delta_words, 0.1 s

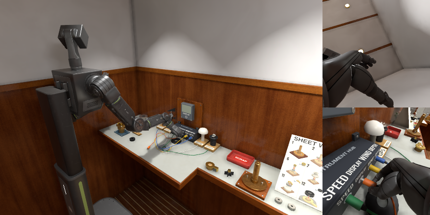R 127 687 1204, 25 89 39, 76 7 -64, 3, tips 13 28 104, 14 50 106, 6 37 53, -9 36 47, -18 35 43. L -448 243 1354, -6 -70 72, -57 61 55, 81, tips 13 10 103, 18 -89 104, 3 -90 105, -11 -90 102, -24 -88 86. Base. Camera 731, -1 35 94, 100 3 0

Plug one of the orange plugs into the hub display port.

R right 3 up 1 away 6 tipaway 0 close 2t503522491i503477489r500500500l500500500 L right 0 B500500500
